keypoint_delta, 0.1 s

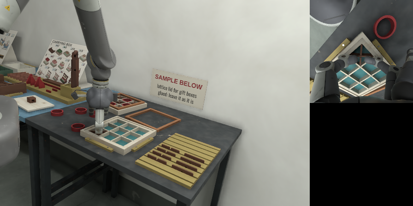R -177 416 864, -1 100 4, -23 -4 97, 17, tips 0 -22 160, 30 124 157, 0 19 160, -30 124 157. Camera 447, 4 31 95, 99 -11 0

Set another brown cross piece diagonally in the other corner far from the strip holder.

R503492498498499505501500496t500501498i500499501m500499500r500500501
